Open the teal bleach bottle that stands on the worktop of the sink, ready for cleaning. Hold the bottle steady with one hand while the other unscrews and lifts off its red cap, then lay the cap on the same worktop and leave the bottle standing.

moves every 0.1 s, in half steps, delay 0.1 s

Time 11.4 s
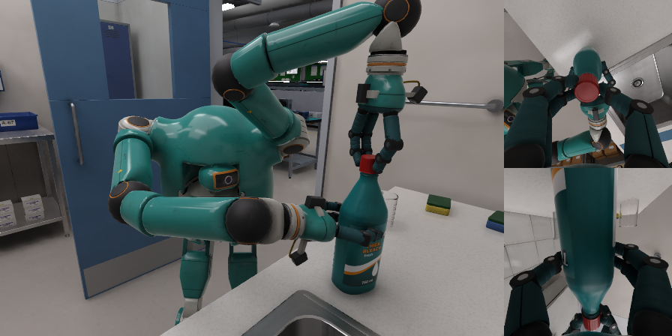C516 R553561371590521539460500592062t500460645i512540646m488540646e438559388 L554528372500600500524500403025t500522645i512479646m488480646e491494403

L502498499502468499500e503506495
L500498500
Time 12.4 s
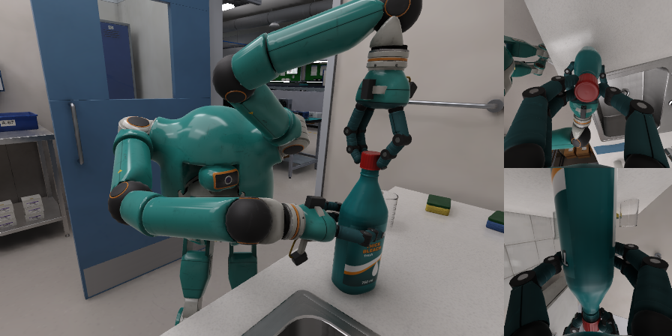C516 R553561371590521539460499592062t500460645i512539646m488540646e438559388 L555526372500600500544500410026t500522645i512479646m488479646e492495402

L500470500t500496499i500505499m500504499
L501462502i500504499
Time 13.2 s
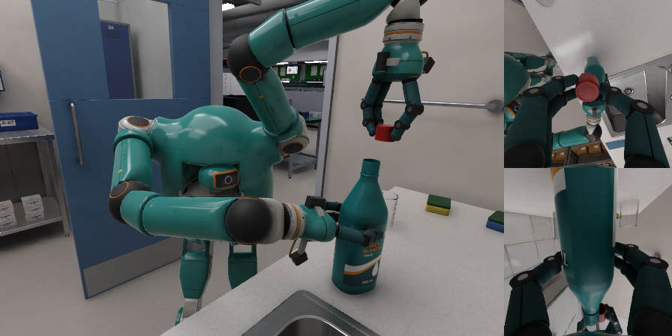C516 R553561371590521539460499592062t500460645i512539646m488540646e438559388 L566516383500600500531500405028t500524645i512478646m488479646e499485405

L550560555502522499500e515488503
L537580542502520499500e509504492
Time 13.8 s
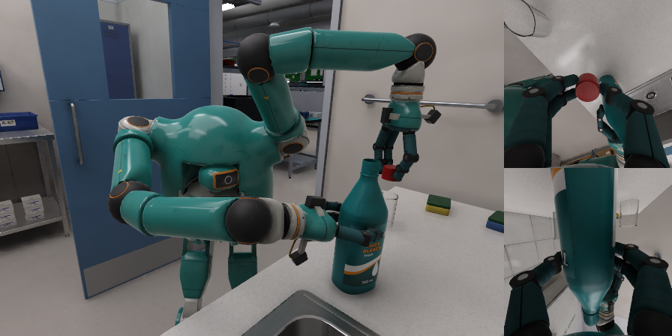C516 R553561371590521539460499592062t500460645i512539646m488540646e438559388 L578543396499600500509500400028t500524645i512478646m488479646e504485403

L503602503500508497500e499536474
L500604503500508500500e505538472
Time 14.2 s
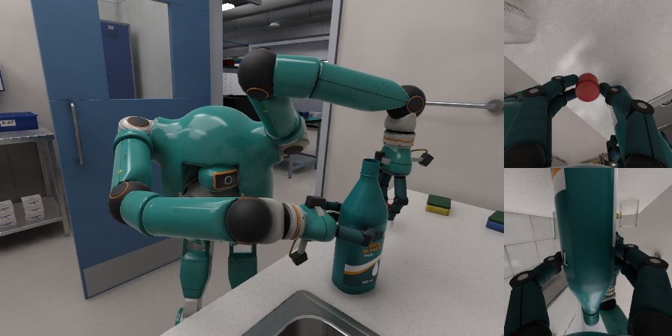C516 R553561371590521539460499592062t500460645i512539646m488540646e438560388 L578566396499600500502500400028t500524645i512478646m488479646e505493397

L500590500500508500500
L500574500500506500500
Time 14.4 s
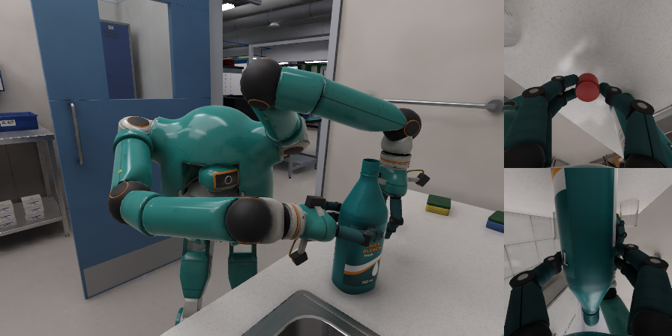C516 R553561371590521539460499592062t500460645i512539646m488540646e438559388 L578577396499600500499500400028t500524645i512478646m488479646e507497394

L498556501499504498500
L500538500499502498500
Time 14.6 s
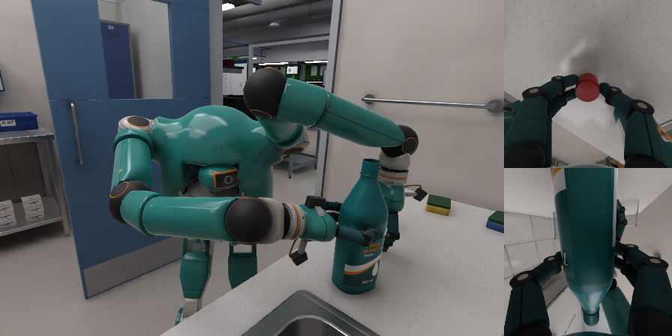C516 R553561371590521539460499592062t500460645i512539646m488540646e438559388 L578585396499600500497500400028t500524645i512478646m488479646e508501391

L500526500500502500500
L500518500500502500500
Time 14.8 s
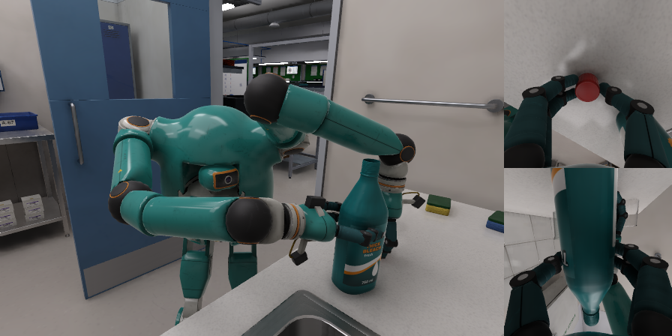C516 R553561371590521539460499592062t500460645i512539646m488540646e438559388 L578588396500600500496500400028t500524645i512478646m488479646e509504390

hold
hold
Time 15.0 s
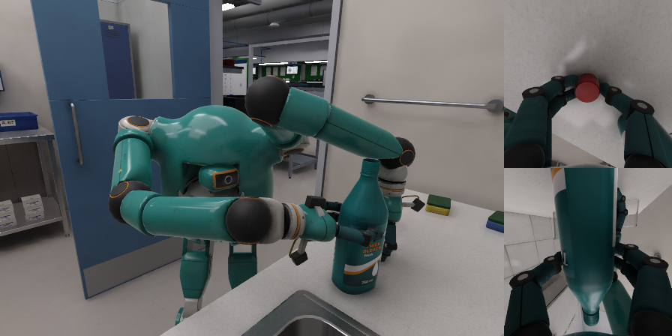C516 R553561371590521539460499592062t500460645i512539646m488540646e439559388 L578589396500600500495500400028t500524645i512478646m488479646e509505389

R500498500t500529493i500477495m500477496 L500502500t500496499i500503499m500503499
R500496500t500510499i500492500m500492500 L500500500t500499500i500501500m500501500
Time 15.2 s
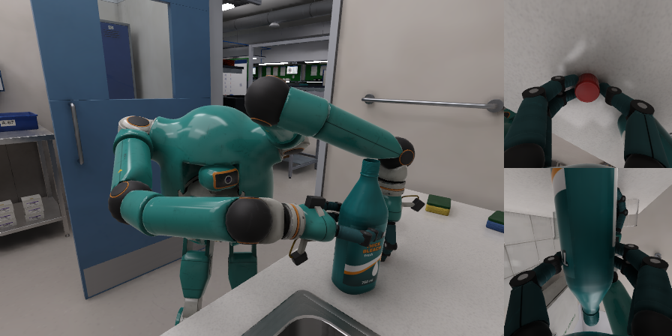C516 R553561371590521539460499592062t500460645i512539646m488540646e439559388 L578589396500600500495500400028t500524645i512478646m488479646e509505389

Rt500499500i500501500m500501500 Lt500501500i500499500m500499500
R499494498t500498500i500502500m500502500 Lt500502500i500498500m500498500
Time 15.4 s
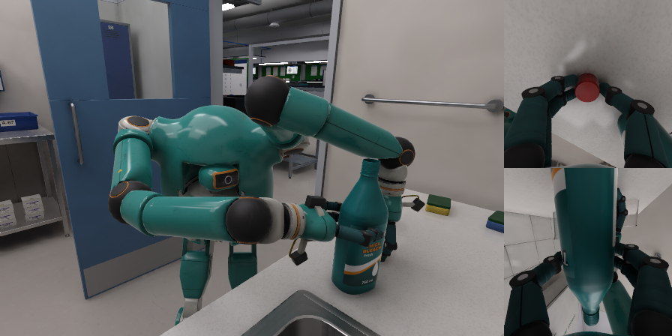C516 R553561371590521539460499592064t500459645i512540646m488541646e439559388 L578589396500600500495500400029t500524645i512478646m488478646e509505389

R496494498t500497500i500503500m500503500 L500498500t500503500i500497500m500496500
R492496497t500496500i500504500m500504500 L500494500t500504500i500496500m500495500
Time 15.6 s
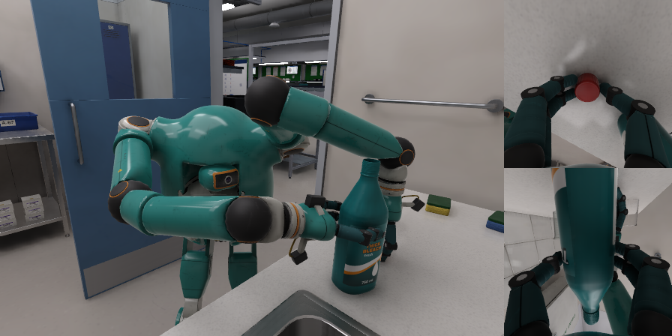C516 R553560371590521539460499592067t500458645i512542646m488542646e438559388 L578589396500600500495500400032t500525645i512477646m488477646e509505389

R478496490t500487500i500511500m500511500 L500480500t500512500i500488500m500487500
R463492485t500483500i500516500m500516500e468496488 L500464500t500512500i500487500m500487500e495474512
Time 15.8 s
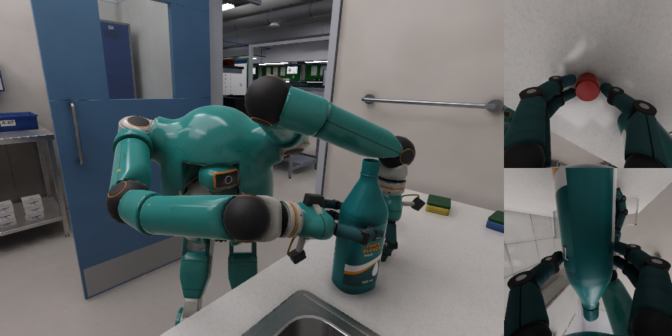C516 R552560371590521539460500592071t500455645i512544647m488544646e438559388 L578588396500600500496500400037t500528646i512474646m488474646e509505389

R441486475t500486500m500513500e452492484 L499438498e489462520
R423478466 L499418498e488458526
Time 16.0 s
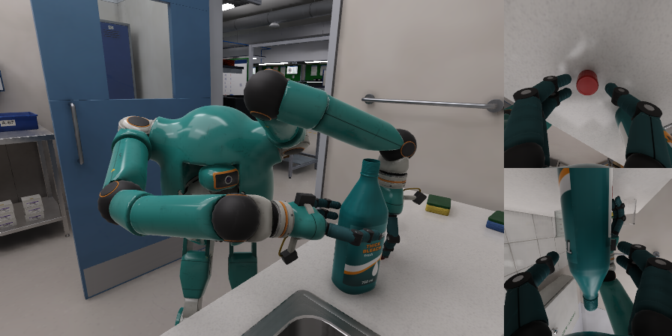C516 R547559368590521539461500592092t500444646i512554647m488554647e434559387 L578583396500600500495500400053t500536646i512466646m488466646e508502391

R412470463 L500408500e487458527
R412466463 L500406500e488458529
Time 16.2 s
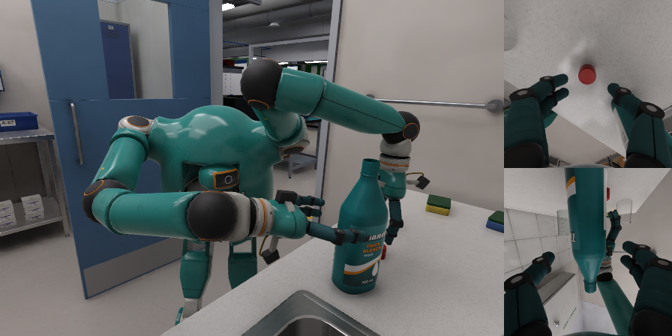C516 R538556364590521538461500592101t500440645i512558647m488558647e427558385 L578573396500600500495500400059t500538646i512463646m488463646e507497394

R424466468 L500416500e491464526
R442466476 L500434500
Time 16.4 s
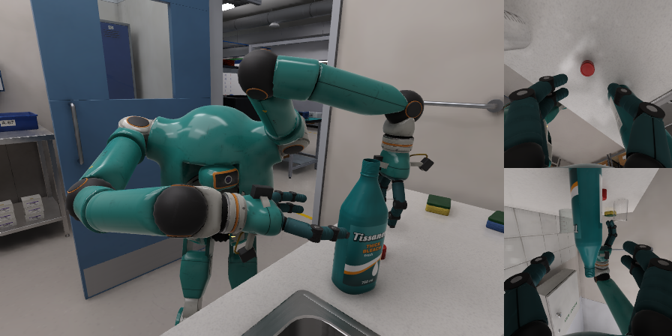C516 R528552360590521538461499592101t500440645i512559647m488558647e420557384 L578563396500600500496500400059t500539646i512463646m488463646e505493397

R467480486 L501464502
hold
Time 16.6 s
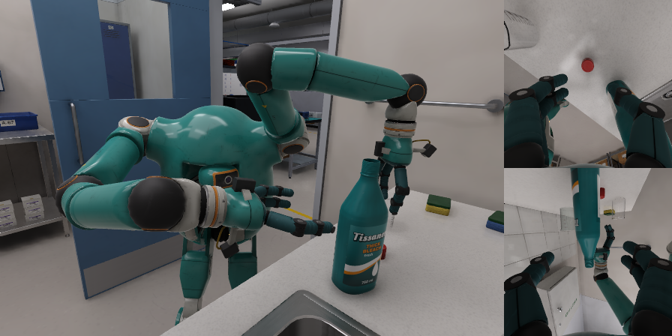C516 R522549358590521538461500592102t500440645i512559647m488559647e416555383 L578557396500600500496500400059t500539646i512463646m488463646e504490399

L502500499
hold
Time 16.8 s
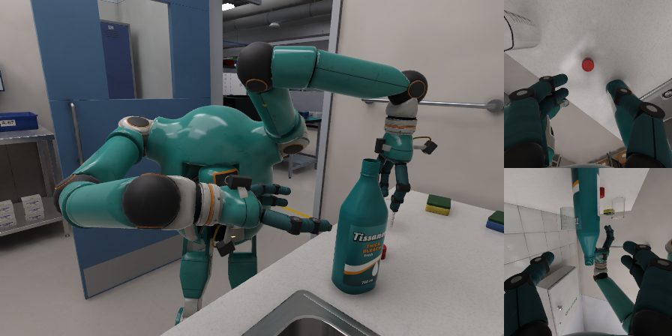C516 R522548358590521539461499592102t500440645i512559647m488559647e415555383 L578556396500600500496500400059t500539646i512463646m488463646e504489400

hold
hold
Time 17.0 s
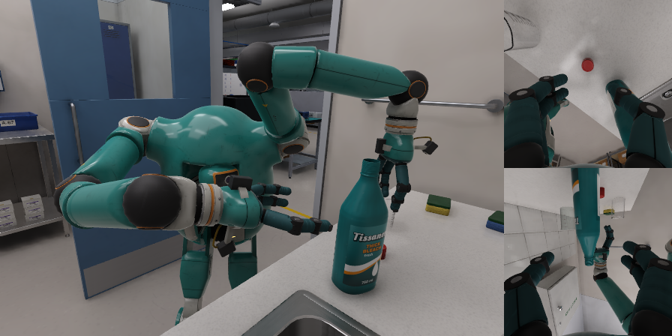C516 R522548358590521539461499592102t500440645i512559647m488559647e415555383 L578556396500600500496500400059t500539646i512463646m488463646e504489399

hold
hold
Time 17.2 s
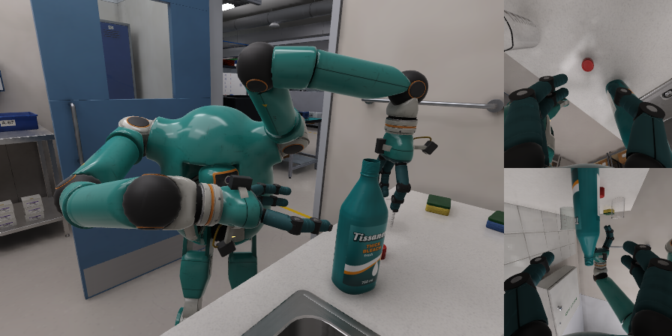C516 R522548358590521539461499592102t500440645i512559647m488559647e415555383 L578556396500600500495500400059t500539646i512463646m488463646e504489399

hold
hold
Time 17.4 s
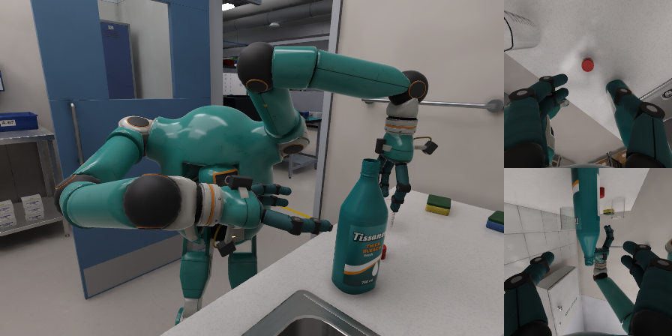C516 R522548358590521539461499592102t500440645i512559647m488559647e415555383 L578556396500600500495500400059t500539646i512463646m488463646e504489399

hold
hold
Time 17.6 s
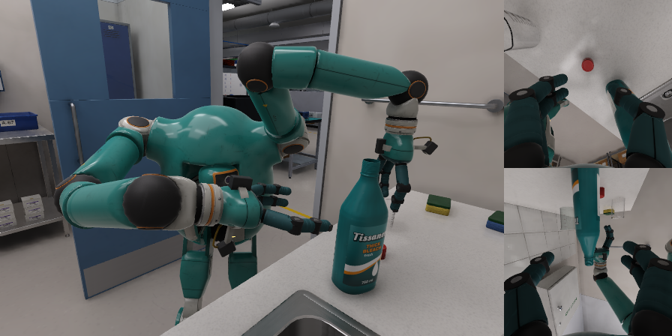C516 R522548358590521539461499592102t500440645i512559647m488559647e415555383 L578556396500600500496500400059t500539646i512463646m488463646e504489399

hold
hold
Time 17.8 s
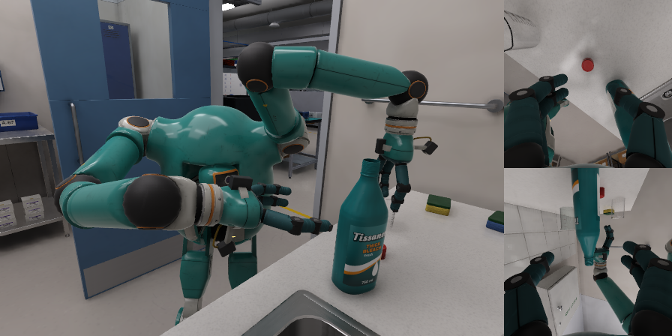C516 R522548358590521539461499592102t500440645i512559647m488559647e415555383 L578556396500600500496500400059t500539646i512463646m488463646e504489399

hold
hold
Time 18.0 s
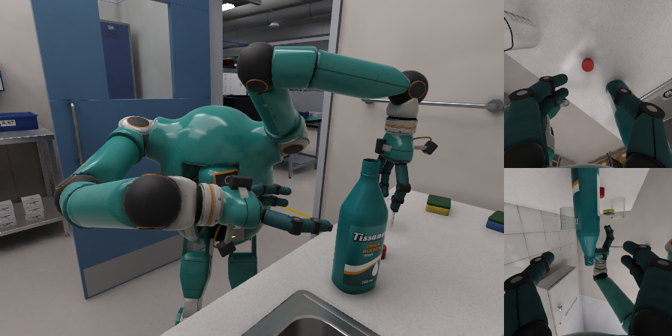C516 R522548358590521539461499592102t500440645i512559647m488559647e415555383 L578556396500600500496500400059t500539646i512463646m488463646e504489399

hold
hold
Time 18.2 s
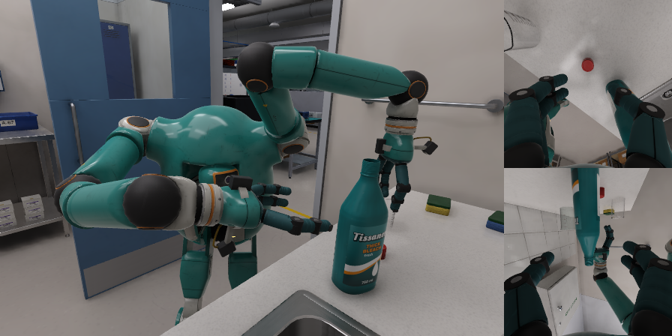C516 R522548358590521539461499592102t500440645i512559647m488559647e415555383 L578556396500600500496500400059t500539646i512463646m488463646e504489399

done
